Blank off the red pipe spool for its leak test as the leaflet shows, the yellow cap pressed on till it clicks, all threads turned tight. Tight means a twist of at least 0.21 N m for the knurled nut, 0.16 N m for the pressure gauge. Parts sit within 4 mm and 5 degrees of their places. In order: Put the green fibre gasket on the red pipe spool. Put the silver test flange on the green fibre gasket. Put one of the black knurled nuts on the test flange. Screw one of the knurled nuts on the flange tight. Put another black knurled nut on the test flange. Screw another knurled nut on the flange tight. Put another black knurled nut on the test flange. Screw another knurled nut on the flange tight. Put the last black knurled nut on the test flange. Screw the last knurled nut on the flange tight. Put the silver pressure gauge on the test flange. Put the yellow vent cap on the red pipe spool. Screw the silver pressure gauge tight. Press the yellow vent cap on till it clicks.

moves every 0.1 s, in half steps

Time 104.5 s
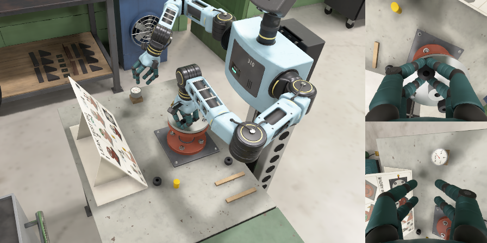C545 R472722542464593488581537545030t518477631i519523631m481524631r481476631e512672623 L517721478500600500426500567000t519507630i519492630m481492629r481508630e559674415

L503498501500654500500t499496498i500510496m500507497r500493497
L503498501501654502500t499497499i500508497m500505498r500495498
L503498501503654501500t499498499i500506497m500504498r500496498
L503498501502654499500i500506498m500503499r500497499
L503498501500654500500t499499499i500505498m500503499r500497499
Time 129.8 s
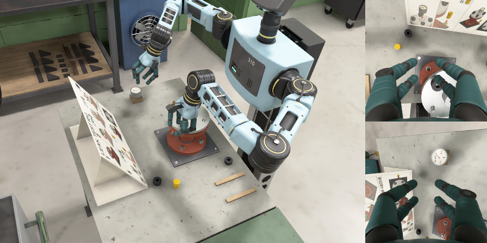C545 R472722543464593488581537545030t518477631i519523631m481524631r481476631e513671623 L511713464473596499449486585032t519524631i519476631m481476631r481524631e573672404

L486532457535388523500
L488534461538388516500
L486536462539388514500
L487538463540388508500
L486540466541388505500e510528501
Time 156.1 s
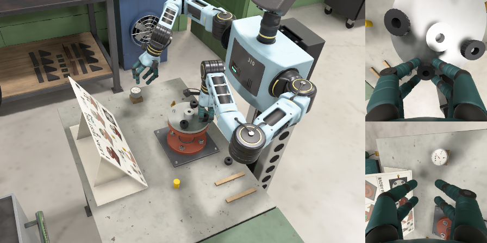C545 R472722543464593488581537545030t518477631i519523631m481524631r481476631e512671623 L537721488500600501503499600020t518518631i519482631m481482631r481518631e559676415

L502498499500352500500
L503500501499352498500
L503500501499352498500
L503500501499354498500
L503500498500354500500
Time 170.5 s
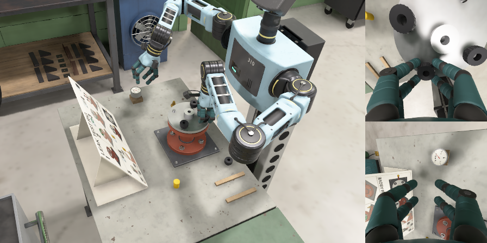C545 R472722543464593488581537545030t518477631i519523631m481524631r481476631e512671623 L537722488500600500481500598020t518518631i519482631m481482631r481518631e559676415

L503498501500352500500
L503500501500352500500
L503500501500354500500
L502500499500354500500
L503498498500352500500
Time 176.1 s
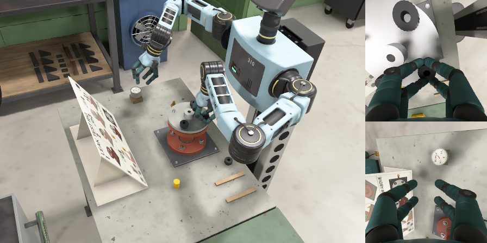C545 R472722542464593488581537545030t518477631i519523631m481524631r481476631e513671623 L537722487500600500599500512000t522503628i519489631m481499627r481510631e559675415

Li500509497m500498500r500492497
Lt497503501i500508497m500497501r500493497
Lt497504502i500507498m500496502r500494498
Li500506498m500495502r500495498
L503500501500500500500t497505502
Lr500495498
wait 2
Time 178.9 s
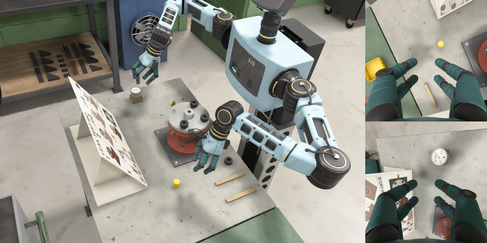C545 R472722542464593488581537545030t518477631i519523631m481524631r481476631e512671623 L531720427469594484496515599031t519523631i519476631m481476631r481524631e612674395

L512518467
hold
hold
hold
hold
hold
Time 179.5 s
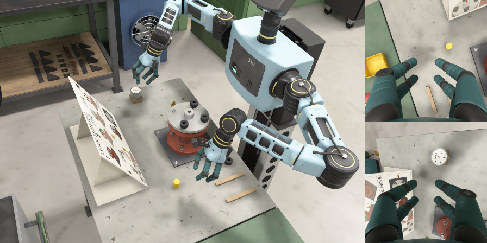C545 R472722542464593488581537545030t518477631i519523631m481524631r481476631e512671623 L532722422467593482488514598031t519523631i519476631m481476631r481524631e617674395

hold
L501500502
L499500503
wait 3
R503498501 L503498501
R503490501e499492498 L503490501e500488500
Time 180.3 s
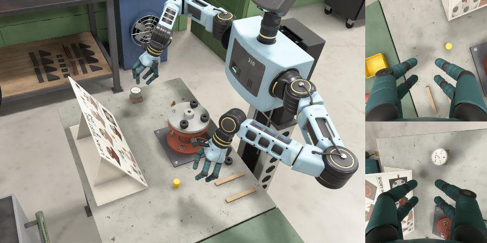C545 R472722542464593488581537545030t518477631i519523631m481524631r481476631e512671623 L532722423467593482488514598031t519523631i519476631m481476631r481524631e617674395

R503478501e499478498 L503476501e500474500
R503460501e499460498 L503460501e500458500
R501444502e499446498 L503444501e500444500
R501430502e499438498 L503430501e497436499
R501426502e499436498 L501426502e497436499
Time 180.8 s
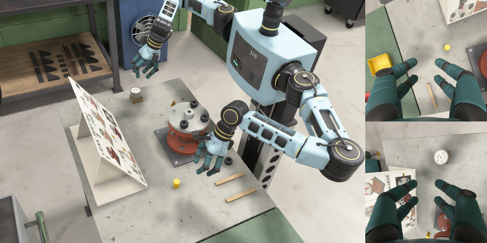C545 R472713542464593488581537545030t518477631i519523631m481524631r481476631e512664623 L532712423467593482488514598031t519523631i519476631m481476631r481524631e617666395

R503430501e499438498 L501430502e497438499
R503436501e499438498 L501436502e497440499
R503438501e499440498 L503438501e500438500
R503438501e499440498 L503438501e500440500
R503438501e499440498 L503438501e500440500
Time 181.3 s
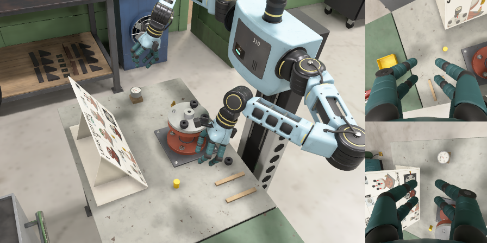C545 R472699542464593488581537545030t518477631i519523631m481524631r481476631e512651623 L532699423467593482488514598031t519523631i519476631m481476631r481524631e617653395

R503444501e499440498 L503444501e500442500
R501456502e499446498 L501456502e500448500
Le497466499
hold
hold
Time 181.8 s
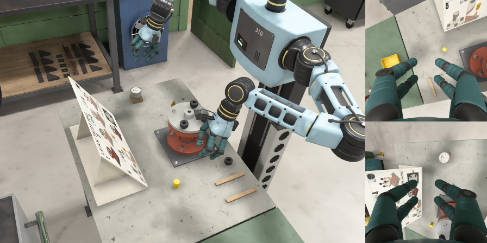C545 R472693543464593488581537545030t518477631i519523631m481524631r481476631e512642623 L532693423467593482488514598031t519523631i519476631m481476631r481524631e617644395

hold
hold
L504518510503496498500t500503500i500497500m500497500r500503500
L506540522507492496500
R503498501 L520564544515486486500
L537578560521480478500
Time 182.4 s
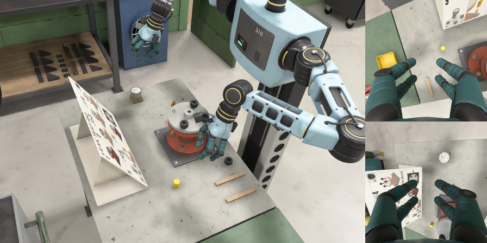C545 R472693543464593488581537545030t518477631i519523631m481524631r481476631e513642623 L532698426470594484484512598037t519526631i519474631m481474631r481526631e615646395

L555582574525476468500
L567582579527474464500
R503498501 L571582581523470465500
L567586583519468470500
L552594585512464481500
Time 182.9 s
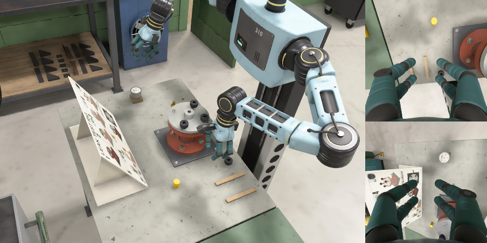C545 R472693542464593488581537545030t518477631i519523631m481524631r481476631e512642623 L545715441494600497467501594037t519526631i519473631m481473631r481527631e608652396

L539600586505462492500e453558515
L535600589503464501500e456562520
L543596589501468502500e462564523
L559588581501474502500e479560522
L572576571502480499500e495556522
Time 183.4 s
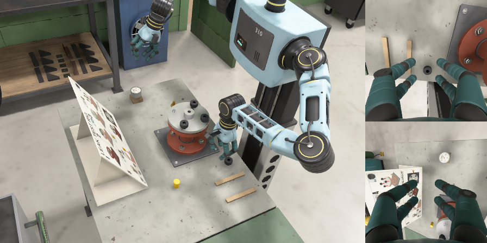C545 R472693543464593488581537545030t518477631i519523631m481524631r481476631e512642623 L554736459498600498445501584037t519526631i519473631m481473631r481527631e599665400

L570556553503486498500e509540515
L559538534
L538520519
L519510507
hold
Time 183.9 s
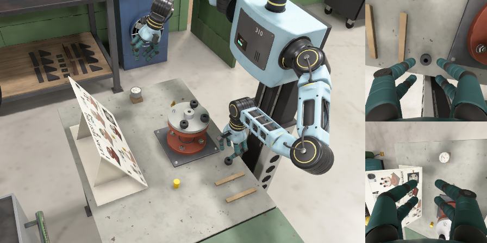C545 R472693543464593488581537545030t518477631i519523631m481524631r481476631e512642623 L564744466499600500440500580037t519526631i519473631m481473631r481527631e601671402

hold
hold
hold
L504514500
L504532500
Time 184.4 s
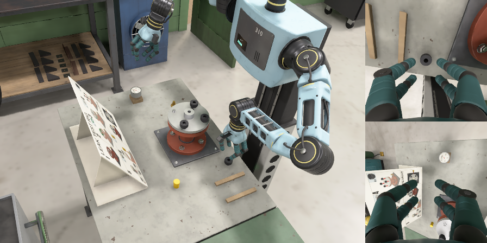C545 R472693543464593488581537545030t518477631i519523631m481524631r481476631e512642623 L564745466499600500440500580037t519526631i519473631m481473631r481527631e601671402

L506558501
L504576502
L503576501
L503564501500500500500
L504538500
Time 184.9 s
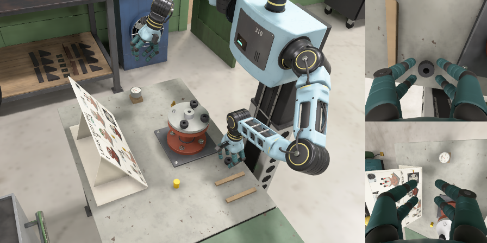C545 R472693543464593488581537545030t518477631i519523631m481524631r481476631e512642623 L564759466500600500440500580037t519526631i519473631m481473631r481527631e601676405

L503518501
hold
hold
hold
Lt500495500i500505500m500505500r500495500
hold
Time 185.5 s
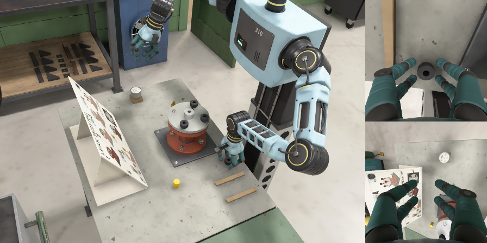C545 R472693543464593488581537545030t518477631i519523631m481524631r481476631e512642623 L564760466500600500440500580033t519524631i519475631m481475631r481525631e601677405

Lt500495500i500506500m500505500r500495500
Lt500495500i500506500m500505500r500495500
Lt500495500i500506500m500505500r500495500
Lt500495500i500506500m500505500r500495500
Lt500495500i500506500m500505500r500495500
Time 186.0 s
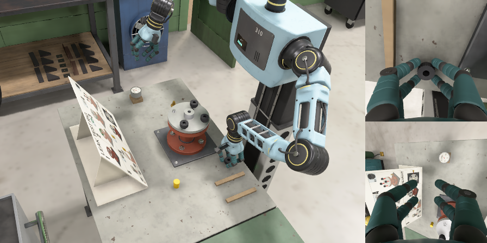C545 R472693543464593488581537545030t518477631i519523631m481524631r481476631e512642623 L564760466500600500440500580017t519517631i519484631m481482631r481518631e601677405

Lt500495500i500506500m500505500r500495500
Lt500495500i500506500m500505500r500495500
Lt500495500i500506500m500505500r500495500
Lt500495500i500506500m500505500r500495500
Lt500499499i500502499m500502499r500499499
Lt500495498i500509496m500508497r500492497
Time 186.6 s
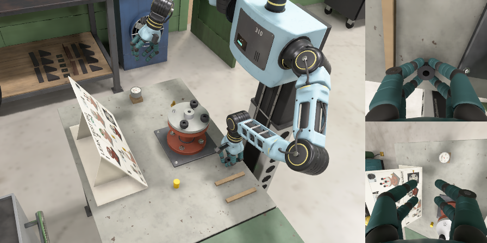C545 R472693543464593488581537545030t518477631i519523631m481524631r481476631e512642623 L564760466500600500440500580006t519511632i519489632m481487632r481512632e601677405

Lt500491495i500515492m500515493r500486493
Lt500490495i500516492m500515493r500485493
L502492499t500493497i500511495m500512495r500488495
L502482499i500509496
L502466499
